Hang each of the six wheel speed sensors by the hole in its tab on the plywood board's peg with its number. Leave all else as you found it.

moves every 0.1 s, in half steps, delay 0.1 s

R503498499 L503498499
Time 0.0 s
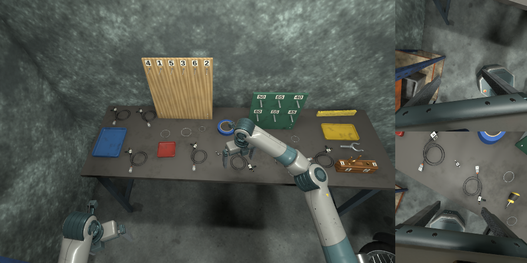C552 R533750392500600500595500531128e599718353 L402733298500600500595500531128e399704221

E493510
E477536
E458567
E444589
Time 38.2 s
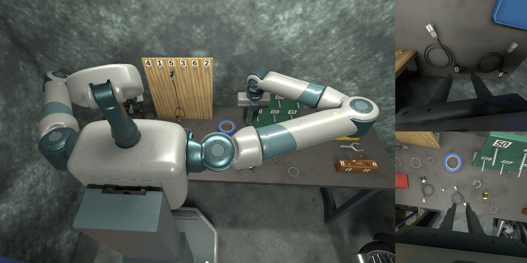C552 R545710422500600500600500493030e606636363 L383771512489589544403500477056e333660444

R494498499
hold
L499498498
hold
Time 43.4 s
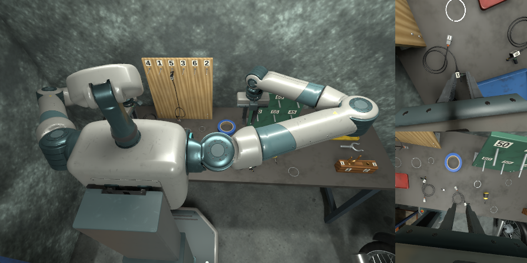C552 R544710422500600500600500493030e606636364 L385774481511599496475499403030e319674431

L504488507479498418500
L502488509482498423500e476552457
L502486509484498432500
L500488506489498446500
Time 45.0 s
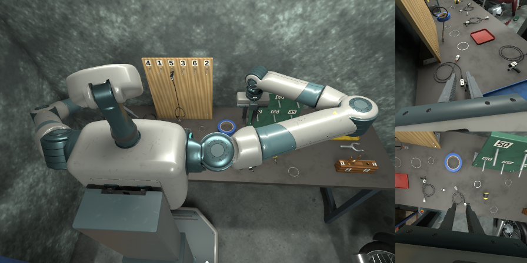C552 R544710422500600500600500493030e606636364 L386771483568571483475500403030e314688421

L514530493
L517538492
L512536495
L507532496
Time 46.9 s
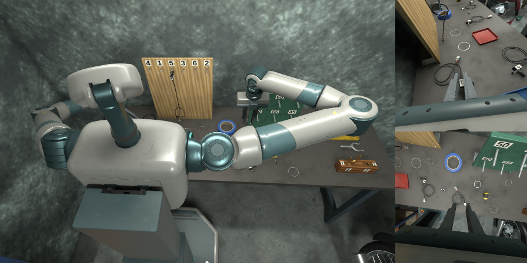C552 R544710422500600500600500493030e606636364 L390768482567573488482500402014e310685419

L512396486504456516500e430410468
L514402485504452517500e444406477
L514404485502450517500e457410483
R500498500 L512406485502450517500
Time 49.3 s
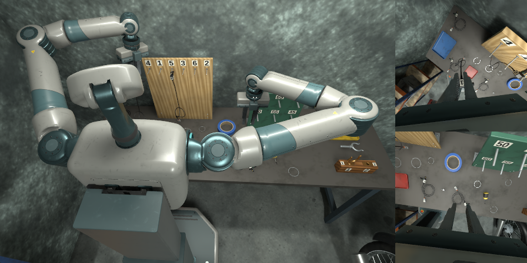C552 R544710422500600500600500493030e606636364 L415677462487598486568520571014e343610443

L557524521494412490500
L552528532496420491500
L542534546496434493500
L532538553500454494500
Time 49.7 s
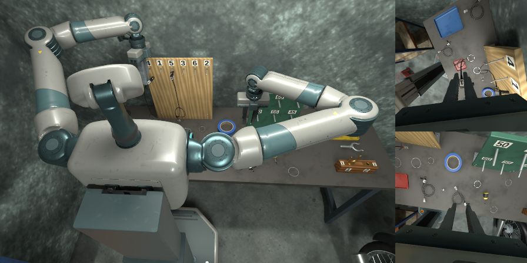C552 R544710422500600500600500493030e606636364 L426682468503598478518521596014e347614446

L521536557501474496500e527526517
L509532552e527520515
L502520533
L498508516
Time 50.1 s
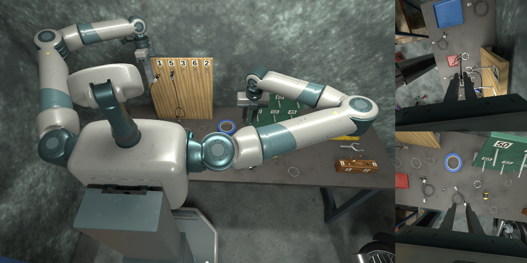C552 R544710422500600500600500493030e606636364 L429688477507597478507521597014e350617448

hold
hold
L497498497500498500500
hold
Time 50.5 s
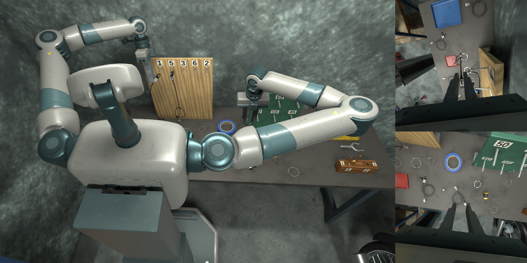C552 R544710422500600500600500493030e606636364 L429689478507598479508520598014e351618448

hold
hold
hold
hold
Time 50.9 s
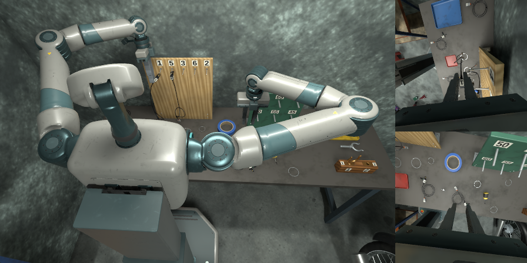C552 R544710422500600500600500493030e606636364 L429689478507597479507521598014e351618448

L497498497
hold
hold
hold
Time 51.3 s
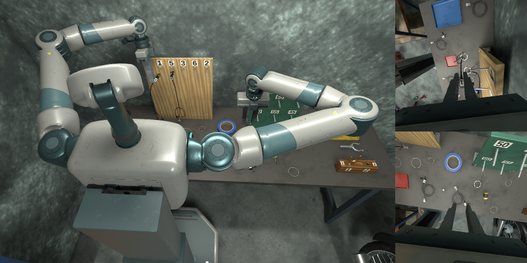C552 R544710422500600500600500493030e606636364 L429689478507597479507521598014e351618448

hold
hold
L496498499
L495500503
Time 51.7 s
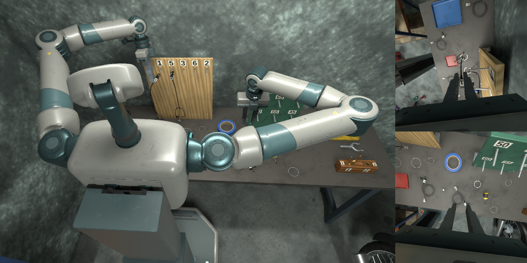C552 R544710422500600500600500493030e606636364 L429689478507597479507521598014e351618448

L494502507
L496504509
L496504509500502500500
L498504510
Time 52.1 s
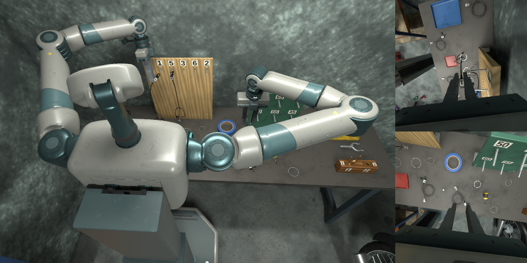C552 R544710422500600500600500493030e606636364 L429690480507597479507521598014e351618449

L498502508
L498502510
L498502508
L498502508502500499500
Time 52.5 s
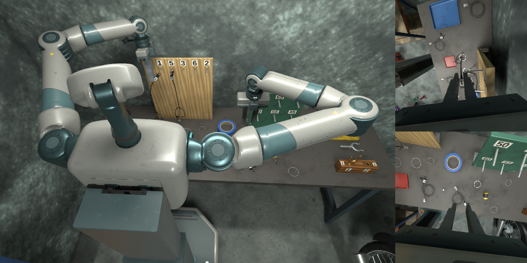C552 R544710422500600500600500493030e606636364 L429690482507597479507521598014e352619449

L500502508505498497500
L499504510508498494500
L501506511511498490500
L501506511514500487500
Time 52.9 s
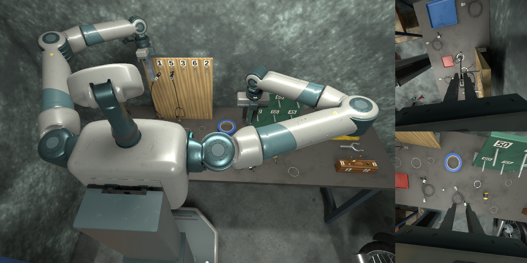C552 R544710422500600500600500493030e606636364 L429691484509598482507518598014e352620449

L501504511518500486500
L501504513520498485500
L501504513520498487500
L501502511518498488500
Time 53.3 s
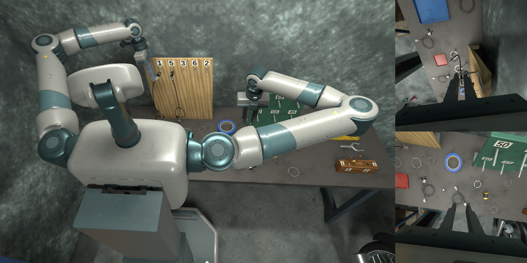C552 R544710422500600500600500493030e606636364 L430693487517598493507506600014e346621448

L502502507513500491500
L501500502508500494500
hold
hold
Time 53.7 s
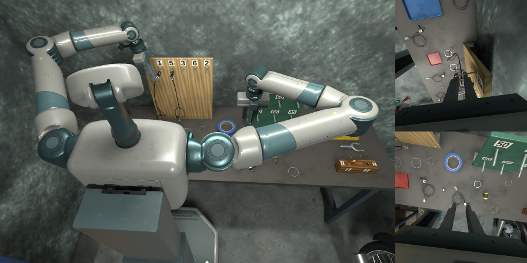C552 R544710422500600500600500493030e606636364 L430693488522597500507498600014e341622446

hold
hold
hold
hold
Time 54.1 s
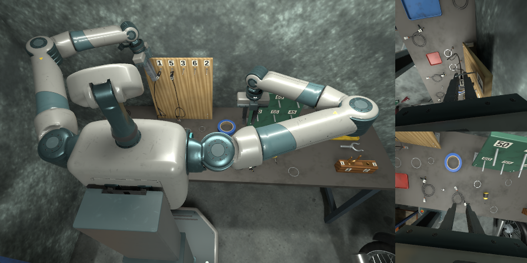C552 R544710422500600500600500493030e606636364 L430693488522597500507498600014e341622446

hold
hold
R485504500502486499500 L497498497500500500510
R472512503506470500500 L497496497500500500508
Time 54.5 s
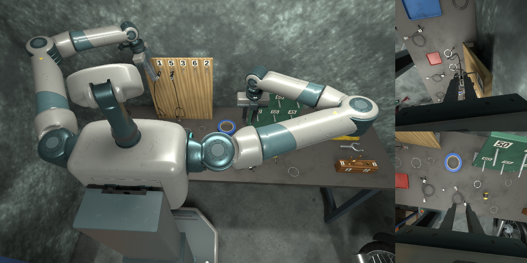C552 R544710422500600500600500493030e606636364 L430693488522597500507498600015e341622446

R454522511512450501500 L493478496
R440528516514434502500 L486460488e496478493
R429534521517422504500e488496547 L486458459e482470483
R422536521517414506500 L484470426500502500508
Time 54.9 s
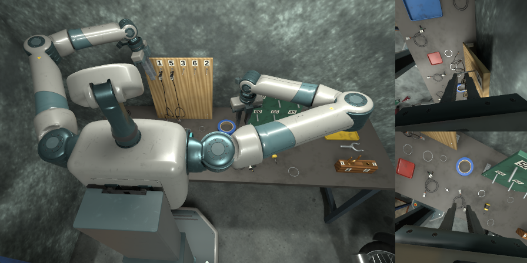C552 R536715425498600507596500526030e605636369 L429689487522597500507498600022e340621445

R419538519518412511500 L473486402500508502500
R414538515515412512500 L458496396500520502500
R413538509515412514500 L425512405499538506500
R410538506513412516500e480512553 L395526418500558508500e420522459
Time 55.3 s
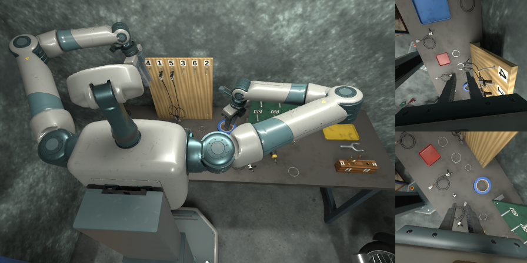C552 R521722428487598512568500573030e602637377 L424687471521598499515498599030e332617440

R408538503510412519500e480510555 L372536428501570511500
R409538500508412518500e471510567 L364540434501578511500
R410538496505412520500 L360542435503578511500
R413540494503412521500 L361542438506580510500
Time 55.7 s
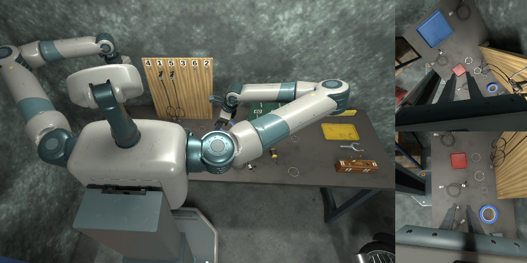C552 R503730428469595504512500599030e596639391 L399694457513599493560498580030e312623428

R415544495499412520500 L361544438506580510500
R419548496497412520500 L363542440508580510500
R424558499495412519500 L363542440508578508500
R429570505491412520500 L366542441509578506500
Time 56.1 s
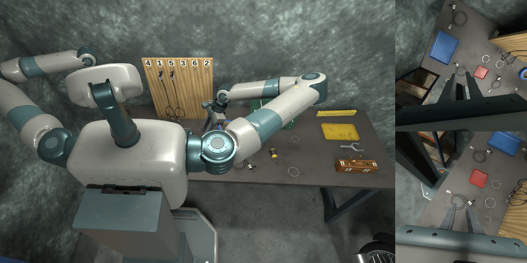C552 R488740428461590481458501591030e586646408 L375702446504600495591498542030e296631412

R437588513487414519500e394580609 L376538446509572506500
R445602521485418519500e381594602 L391534451509564504500e439534390
R462610527488432515500e384600582 L415526462505550503500
R479606532489448512500e399596557 L441516471503536503500
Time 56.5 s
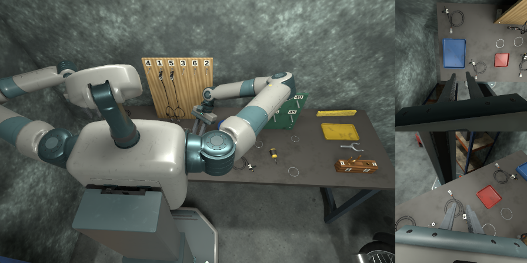C552 R479755431467584456422501562030e571657422 L356708438501600499600499505030e285637395

R495588530492466506500e423574536 L470508482501520502500
R502564523497480505500e447550522
R505534514e473526510
R505514505502498500500
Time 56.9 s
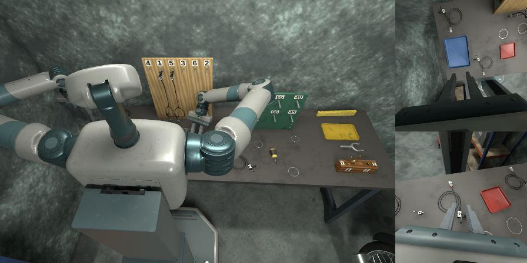C552 R477770436473579446410500544030e555672430 L350710435500600500600500493030e281640386

hold
hold
hold
hold
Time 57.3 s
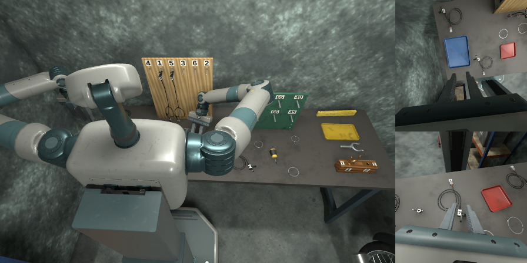C552 R477771436473580446410500544030e554673431 L350710435500600500600500493030e281639386

hold
L504498499
R507500498 L506498500
hold
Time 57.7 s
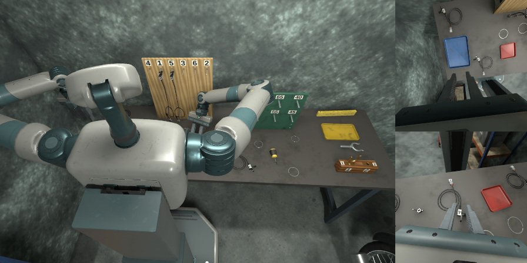C552 R477771437473580446410500544030e554673431 L350710435500600500600500493030e281639386

L505496497
hold
R500498498
L502498499
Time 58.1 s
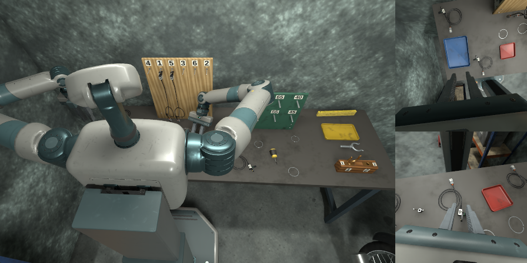C552 R477771437473580446410500544030e555673430 L351710435500600500600500493030e281639386

R499502496
R496516491
R493530486
R494536484
R495534488
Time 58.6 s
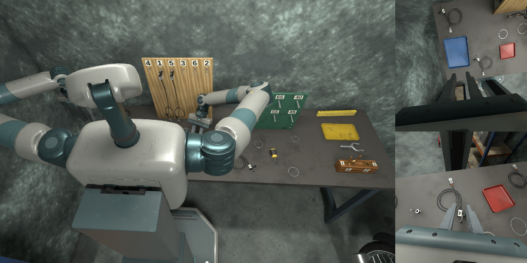C552 R477774435474580446410500544030e554675430 L351710435500600500600500493030e281639387

R496532491
R498526493
R500516494
R501506496
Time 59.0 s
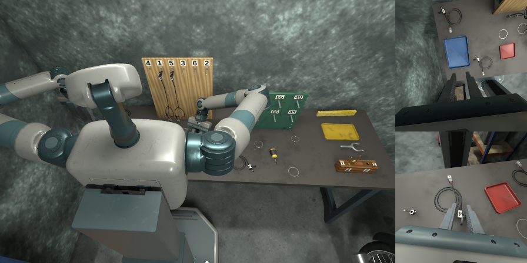C552 R476780434473580446410500544030e552679430 L351710435500600500600500493030e281639387

hold
R502498499500498500470
hold
R500498498500500500500
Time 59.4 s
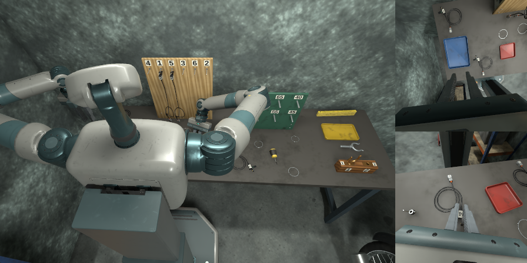C552 R476781434474580446410500544014e552680429 L351710435500600500600500493030e281639387

hold
hold
hold
R502474499e502480507
R502448499
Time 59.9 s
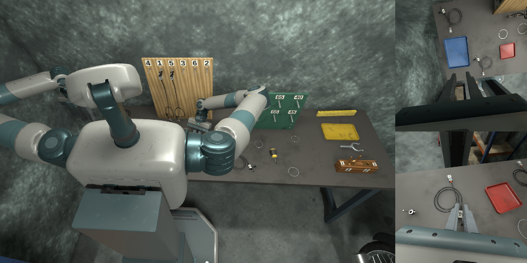C552 R476781434474580446410500544014e552680429 L351710435500600500600500493030e281639387

R500418498502506499500
R498398491505514495500e538430497
R497378487509526490500e552404491
R494362482512536486500e555386485
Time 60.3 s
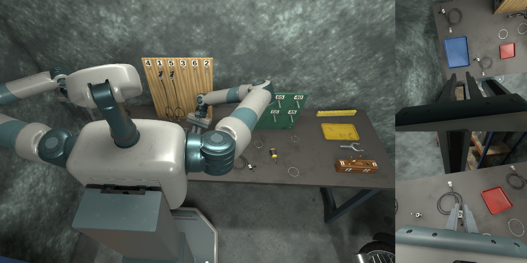C552 R475768433473581448412501547014e557670430 L351710435500600499600500493030e281639387

R493354480513542483500
R493350478511544480500
R495350478509546480500e526380480
R495350478507546479500e520374478
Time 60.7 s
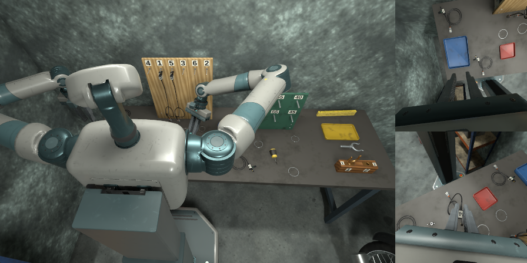C552 R474743430471588463426504567014e566649427 L351710435500600500600500493030e281639387

R496350476508546477500e503368480
R496350476506546477500e493370480
R498350475502546476500e486370476
R498350475500546475500e478370472
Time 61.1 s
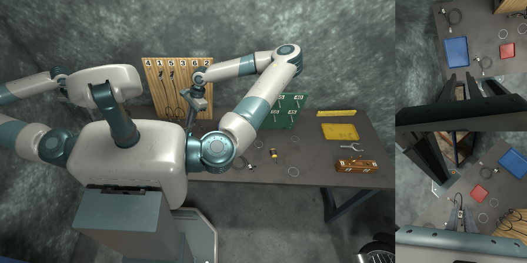C552 R473716427475594477450508586014e568625422 L351710435500600499600500493030e281639387

R498350475498546475500e469370467
R495350478498546475500e461374465
R481354487496546476500e441382473
R460362502494544476500e421390486
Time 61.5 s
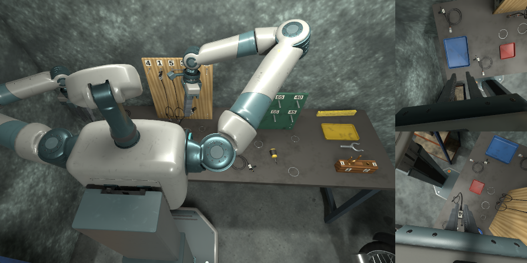C552 R473689423484597484479512597014e564601416 L351710435500600500600500493030e281639387

R428398533492534482500e390418519
R400438559493524486500e370452547
R385482580494514492500e363488568
R380510589e366514573
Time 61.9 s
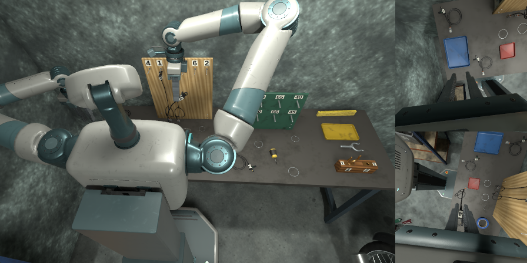C552 R462669427493598483503517599014e547584417 L351710435500600500600500493030e281639387

R382522592498502500500e371530570
R384526590e370538564
R385526588e368544557
R385528588500500500500e367552551
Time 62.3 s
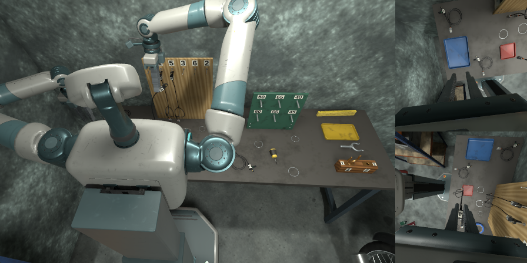C552 R437672446495598480507520598014e516590432 L351710435500600500600500493030e281639387

R392530592e371562546
R405534591e379566537
R431534586e402564529
R456534575e422558521
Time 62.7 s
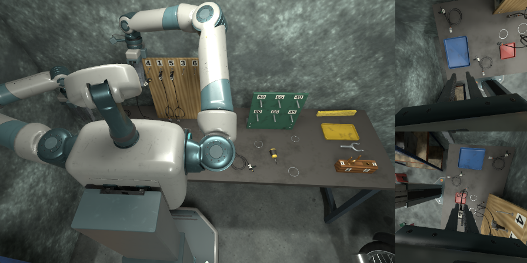C552 R419677460496598479507521597014e499598437 L351710435500600500600500493030e281639387

R480534571e442556518
R493536566502500500500e449556516
R499532560e457552514
R502528548e464544511
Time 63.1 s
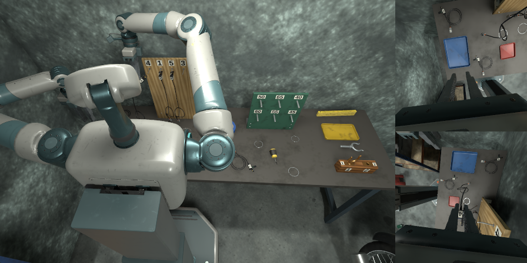C552 R413683473495598479507521598014e487607440 L351710435500600500600500493030e281639387

R505518530e478528507
hold
hold
hold
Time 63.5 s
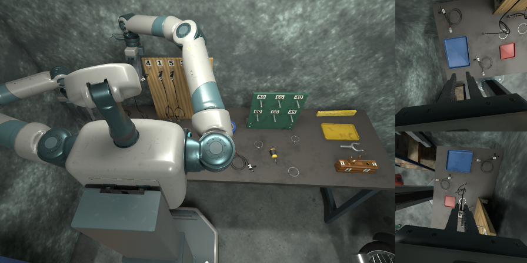C552 R412687481496598480507521598014e483612442 L351710435500600500600500493030e281639387

hold
hold
hold
hold
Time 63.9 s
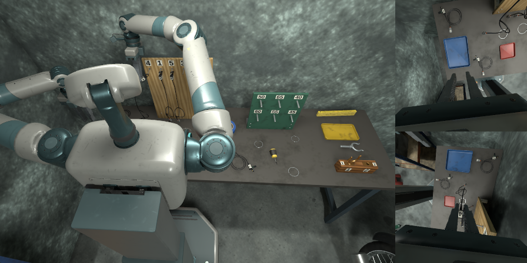C552 R413687480495598480507520598014e483612442 L351710435500600500600500493030e281639387

hold
hold
R502496500
R501498504
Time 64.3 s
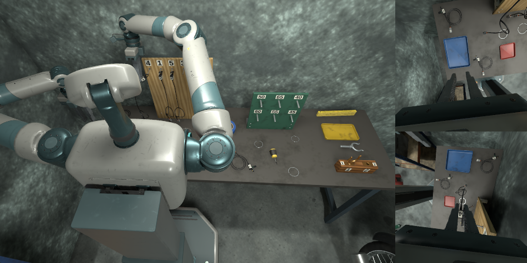C552 R413687480495598480507520598014e483612442 L351710435500600500600500493030e281639387

R500498508
R500500508
R502500509500502500500
R504502509
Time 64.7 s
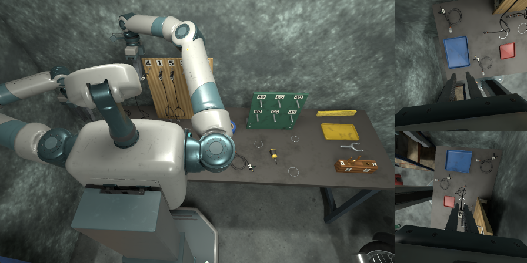C552 R412687482495598480507521598014e482613442 L351710435500600500600500493030e281639387

R504502509
R504502507
R504502507504498499500
R504504507509498496500
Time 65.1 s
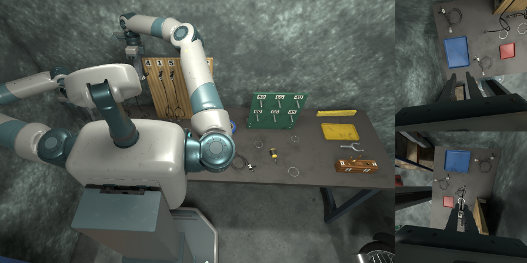C552 R412688484495598480508521598014e480615442 L351710435500600500600500493030e281639387

R504504507513498491500
R504504509515500489500
R505506512519500488500
R507506512522500487500
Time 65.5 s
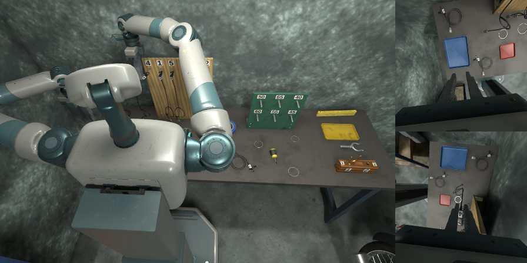C552 R413689487500599487508513599014e479613441 L351710435500600500600500493030e281639387

R508506510522498487500e476480490
R506502508518498488500e476484488
R503500505512500493500e482490491
hold
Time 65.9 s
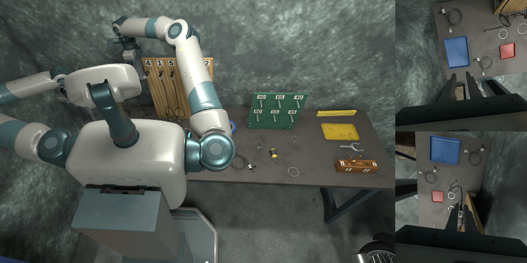C552 R413691489508600500507500600014e476609439 L351710435500600500600500493030e281639387

hold
hold
hold
R503498497
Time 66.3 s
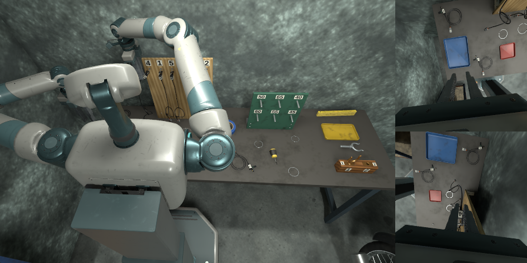C552 R413691489509600501508498600014e476608439 L351710435500600500600500493030e281639387

hold
hold
hold
hold
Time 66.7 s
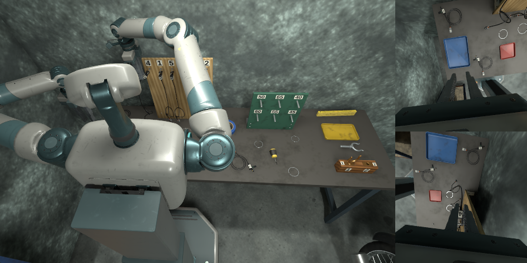C552 R413691489509600501508498600014e476609439 L351710435500600500600500493030e281639387

hold
hold
hold
hold
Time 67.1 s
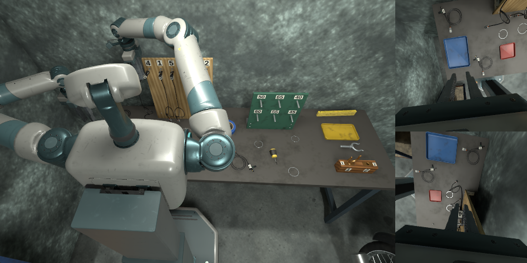C552 R413691489509600501508498600014e476609439 L351710435500600500600500493030e281639387

hold
hold
hold
hold
